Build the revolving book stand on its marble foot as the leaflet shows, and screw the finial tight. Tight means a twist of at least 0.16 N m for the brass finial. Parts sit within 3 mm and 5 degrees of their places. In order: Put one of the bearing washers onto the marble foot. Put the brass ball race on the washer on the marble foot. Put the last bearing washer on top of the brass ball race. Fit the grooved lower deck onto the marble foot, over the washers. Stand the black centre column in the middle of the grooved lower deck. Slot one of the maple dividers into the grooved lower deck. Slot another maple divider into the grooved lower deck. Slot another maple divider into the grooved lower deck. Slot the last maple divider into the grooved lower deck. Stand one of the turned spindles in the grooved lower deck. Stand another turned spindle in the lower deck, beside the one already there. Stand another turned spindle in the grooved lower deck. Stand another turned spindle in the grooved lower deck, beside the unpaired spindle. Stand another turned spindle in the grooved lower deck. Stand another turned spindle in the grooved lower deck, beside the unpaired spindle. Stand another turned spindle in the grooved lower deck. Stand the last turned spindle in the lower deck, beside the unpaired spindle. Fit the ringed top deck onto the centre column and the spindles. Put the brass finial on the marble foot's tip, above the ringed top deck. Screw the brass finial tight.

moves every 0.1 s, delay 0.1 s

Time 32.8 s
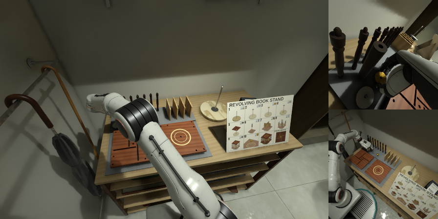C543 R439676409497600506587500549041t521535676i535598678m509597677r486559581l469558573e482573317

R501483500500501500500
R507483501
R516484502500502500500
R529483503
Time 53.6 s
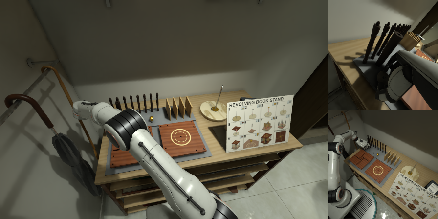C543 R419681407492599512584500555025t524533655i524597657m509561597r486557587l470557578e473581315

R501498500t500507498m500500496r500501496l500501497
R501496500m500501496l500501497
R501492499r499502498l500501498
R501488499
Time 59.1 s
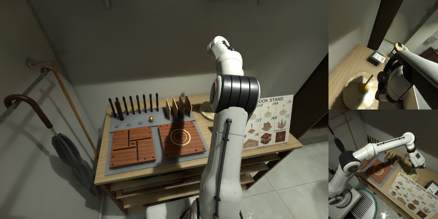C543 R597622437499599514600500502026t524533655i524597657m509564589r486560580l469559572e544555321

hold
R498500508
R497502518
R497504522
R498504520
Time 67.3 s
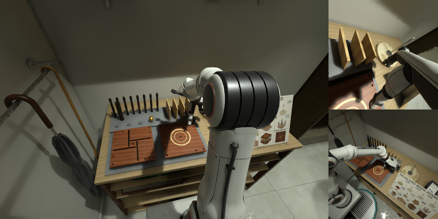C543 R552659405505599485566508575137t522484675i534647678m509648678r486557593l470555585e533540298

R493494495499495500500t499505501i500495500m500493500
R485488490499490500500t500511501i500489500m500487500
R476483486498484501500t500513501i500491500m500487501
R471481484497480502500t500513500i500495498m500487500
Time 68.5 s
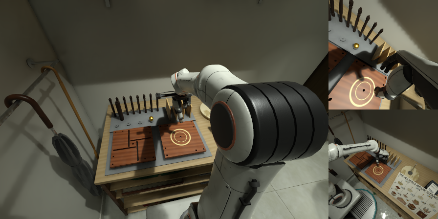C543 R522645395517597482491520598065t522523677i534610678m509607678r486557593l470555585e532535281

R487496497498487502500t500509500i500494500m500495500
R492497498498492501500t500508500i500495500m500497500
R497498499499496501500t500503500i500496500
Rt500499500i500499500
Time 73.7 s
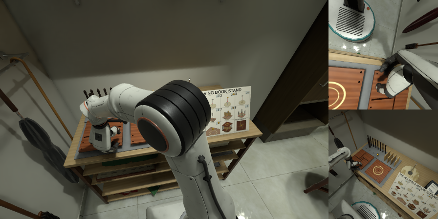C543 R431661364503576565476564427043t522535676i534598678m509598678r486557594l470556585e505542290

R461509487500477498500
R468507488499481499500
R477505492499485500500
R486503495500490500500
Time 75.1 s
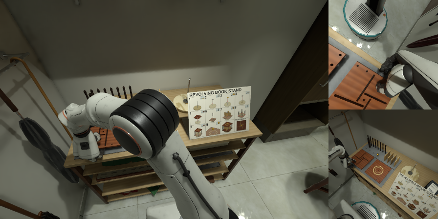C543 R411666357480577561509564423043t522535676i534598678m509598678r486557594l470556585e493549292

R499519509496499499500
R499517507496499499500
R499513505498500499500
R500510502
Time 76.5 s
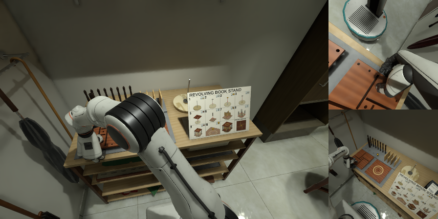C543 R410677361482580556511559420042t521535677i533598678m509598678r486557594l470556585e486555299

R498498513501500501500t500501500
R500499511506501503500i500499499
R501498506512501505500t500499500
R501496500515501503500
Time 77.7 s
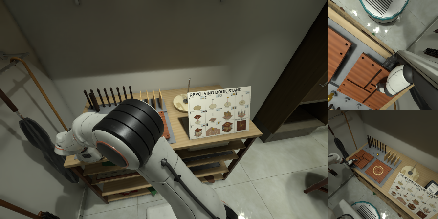C543 R408671367482543588508590458042t522538677i534601678m509601678r486557594l470556585e486552289

R501495496513500503500t500504500i500500501m500499500
R502496496512500503500t500504500i500499500
R502498495512500502500t500506500i500499499
R502499495511500502500t500510500
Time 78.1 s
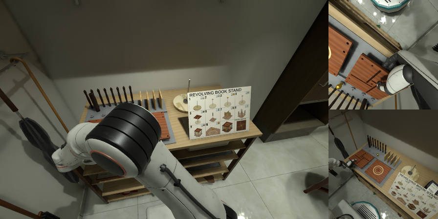C543 R408669366481525595505597475037t522543677i534602679m509602679r486557594l470556585e485551285

R502499496509500502500t499510500
R502501498505500501500t500504498i499494499m500495498r500500499l500500499
R501503499t502514493i499487498m499488496r500500496l500500496
R501504500502500500500t503526487i498482495m499483493r500500496l501500496
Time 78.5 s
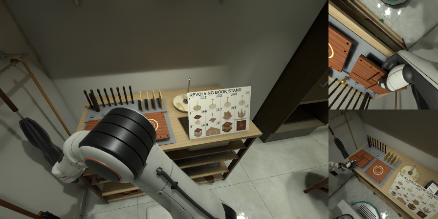C542 R408668365480515597503599485024t522553675i533598678m509598678r486557593l470556584e483552283

R501504501t503526487i498484495m499485494r500500496l501501496
R502503501501500500500t503524490i498485496m499486495r500500496l501501496
Rr500500496
Rt503525489i499485496r500501496l500501497
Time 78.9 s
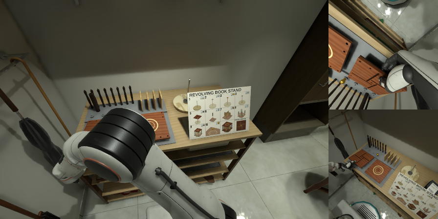C542 R408669365480515597503599485010t522560672i533591676m508591676r486557587l470557578e482552284

Rm500486494r500501496l500501497
Rr499501496l500501497
hold
Rr499501497l500501498
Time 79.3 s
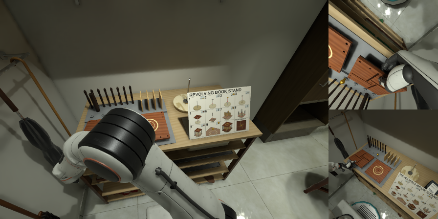C542 R408669365480515597502599485010t523560672i533591677m509591676r486558582l469558574e483552284

hold
R502501501
R502496501506500501500t503526488r500502499l500501499
R502491501511500501500
R501486501515501502500
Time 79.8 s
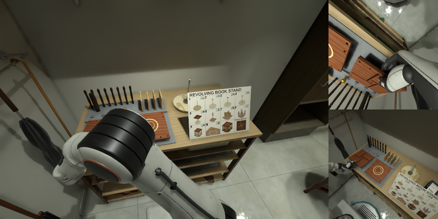C542 R408668365480511597502599489010t523559673i533591677m509591676r486560580l469560572e482552283

R501484500516501503500
R501482499517500503500t503528487i498487496m499488496r500501499
R501481499517500503500t503531485
R500480500517500503500
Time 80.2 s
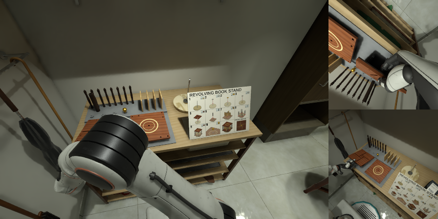C543 R409661365480490597498599510013t523556674i533590676m509590675r486561579l469560572e480554281

R500481500517500503500
R501483500515500503500
R501487500512500503500
R501492499508500502500
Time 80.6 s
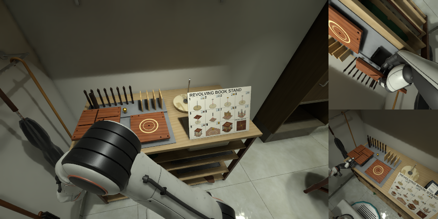C543 R408653365481470593494595530013t523556674i533590676m509590675r486561579l469560572e476557280

hold
R501498500503500500500
hold
hold
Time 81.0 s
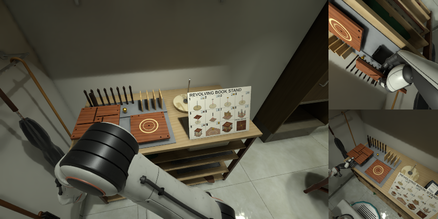C543 R408652365481466592493594533013t523556674i533590676m509590675r486561579l469560572e475558280

hold
hold
R502498500
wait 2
Rt503532484i499488497m500489497
hold
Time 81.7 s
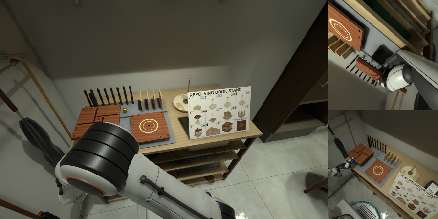C543 R409652365481466592494594533013t523556674i533590676m509590675r486561579l469560572e475558280

hold
hold
hold
R501498500503500501500
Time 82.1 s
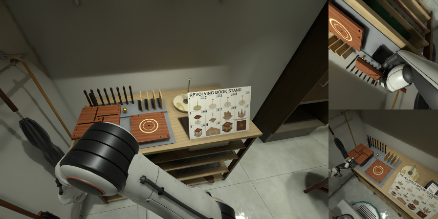C543 R408652365481466592494594533013t523557674i533590677m509591676r486561579l469560572e475558280

hold
hold
R501497499502500500500
hold
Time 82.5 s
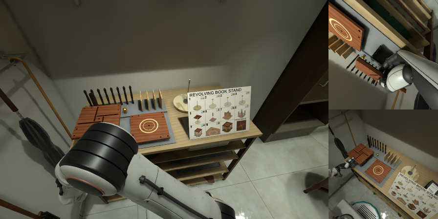C543 R409652365481465592493594534013t523557674i533590677m509591676r486561579l469560572e475558280

hold
R511495508502501500500
R523491516502502500500
R534488523502503501500
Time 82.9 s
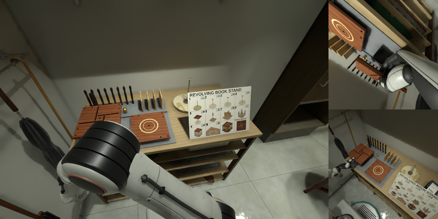C543 R412651368482465592494594534013t523557674i533590677m509591676r486561579l469560572e476557281

R540486527502505501500
R541484529503505501500
R542484529502504500500
R542485528502503500500t503533484i498488497
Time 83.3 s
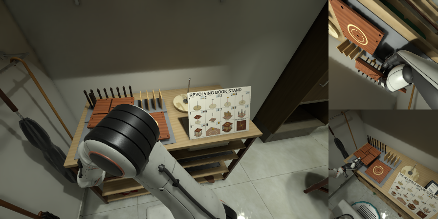C543 R428645380487465593496594535013t523557674i533591677m509591676r486561579l469560572e484552285

R542484529502504500500
R542484529502504500500
R542484529502503501500
R542485528502503501500
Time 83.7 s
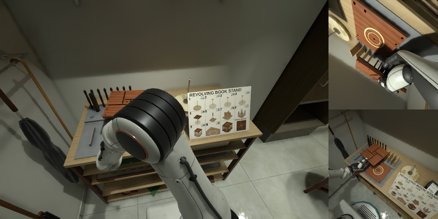C543 R446639393491465593498594535013t523557674i533591677m509591676r486561579l469560572e495546289

R541485528502503500500
R541484529502503500500
R541484529502503500500
R541484528501503500500
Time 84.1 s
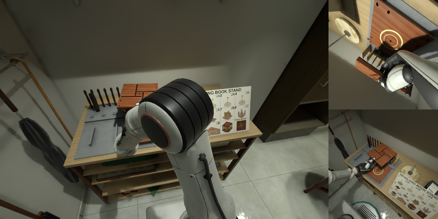C543 R464633406494465593499594535013t523557674i533591677m509591676r486561579l469560572e506542291

R541485528501504501500
R542485529502505501500
R541484529502505500500
R542484529502506500500
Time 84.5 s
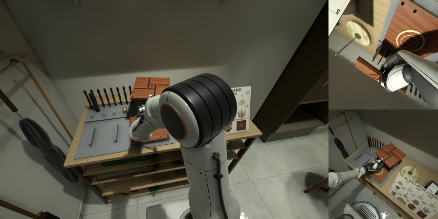C543 R482628418499465594500594535013t523557674i533591677m509591676r486561579l469560572e514540292

R541484529501507500500
R541485529501510501500
R541484529502512501500
R541485529501514500500
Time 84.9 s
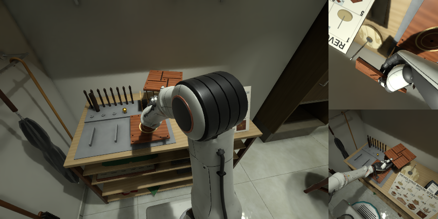C543 R500622431510466593504594534013t523558674i533591677m509591676r486561579l469560572e519540294

R540486529501516500500
R537487527501516500500
R534489524501515500500
R526492519501512501500
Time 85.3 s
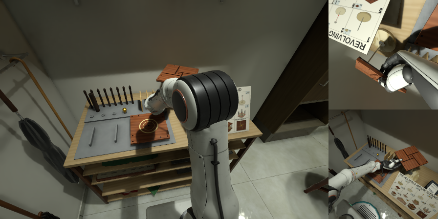C543 R519617444531467589512594531013t523558674i533591677m509591676r486561579l469560572e519543301

R518494513502509501500
R508495506502505500500t503533483
hold
hold
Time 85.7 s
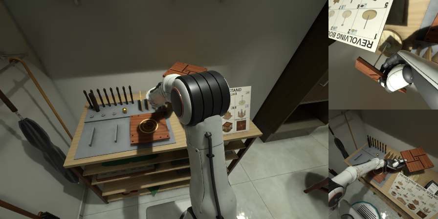C543 R526616448541468585514595529013t523558674i533591677m509591676r486561579l469560572e519546307

R500498499502500499500
hold
hold
hold
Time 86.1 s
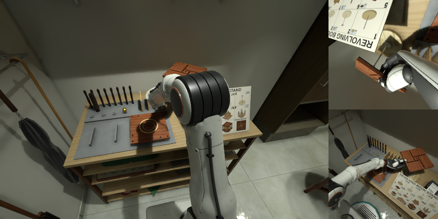C543 R526616448541467585514595529013t523558674i533591677m509591676r486561579l469560572e519546307

hold
R500497500502500498500
hold
hold
R500498499
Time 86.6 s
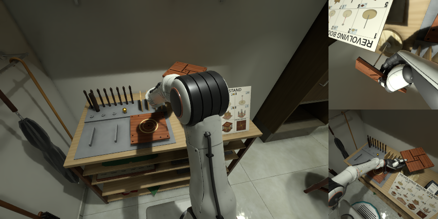C543 R526616448540467585515594529013t523558674i533591677m509591676r486561579l469560572e518546307

hold
hold
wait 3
R508501496
R515505493501500500500
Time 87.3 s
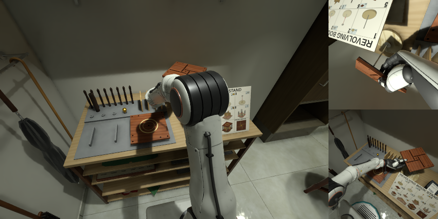C543 R525616448540467585515594529013t523558674i533591677m509591676r486561579l469560572e518546307

R519508492
R518507493
R513507495501499499500
R509506496
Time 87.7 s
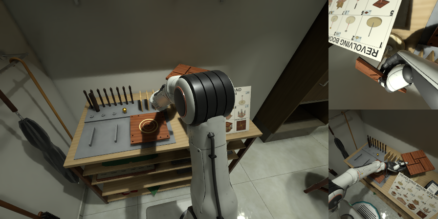C543 R532620446540468586514595529013t523558674i533591677m509591676r486561579l469560572e521545306

R504505497
R501504499
R500504499t504534482i499488497m499488496
R501504499
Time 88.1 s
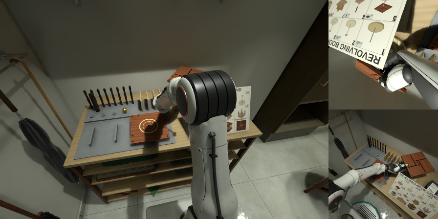C543 R534623445540468586514595528013t523558674i533591677m509591676r486561579l469560572e521545307

hold
hold
hold
hold
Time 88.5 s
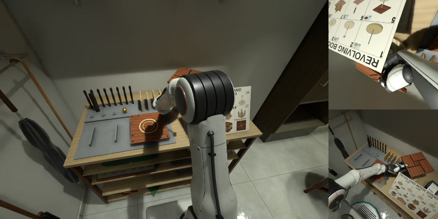C543 R534625445540468586514595528012t523558674i533592677m509592676r486561579l469560572e521546308

hold
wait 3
R500500499500500500500t502518492i499494498m500494498
Rt500501500i500499500m500499500
R501500499t500499500i500501500m500501500
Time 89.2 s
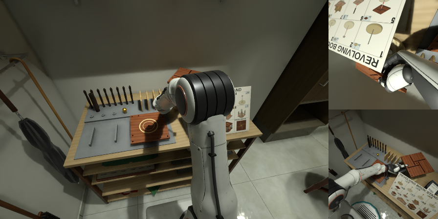C543 R534625445540470587514595527014t523558674i533593677m509593676r486561579l469560572e521546307

R501501500t500500499i500501500m500501500
R501504500t500500499i500501500m500502500
R501507499t500499499i500502500m500502500
R501510499
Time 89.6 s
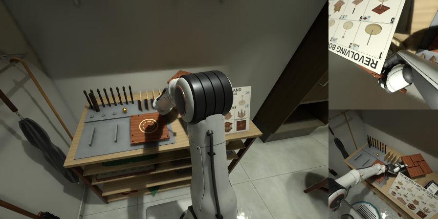C543 R534626445540469586514595528019t523554674i534595677m509595677r486561579l469560572e521546308

R501512499m500501500
R501514499
R501517499
R501527499
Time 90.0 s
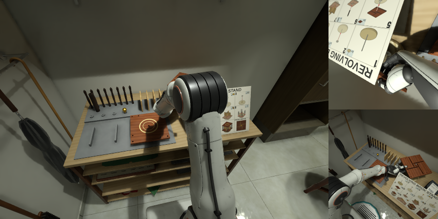C543 R534632445540468586514595528022t523554673i534597677m509597677r486561579l469560572e520548312

R500537499
R500542499i500498499
R500543498t498485503i500496500m499497501r500497510l501496509
R500539498499500501500
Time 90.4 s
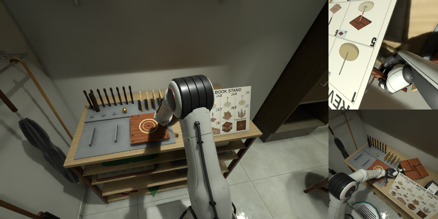C543 R534649445540468586514595528022t523553673i534596677m509597677r486561579l469560572e517555320

R500533498497501502500i500497501m500496501
R499522498492502505500t500496501r500500503l501500502
R499512497488502507500r500500503l501500502
R499504498486501508500r500500503l501500503
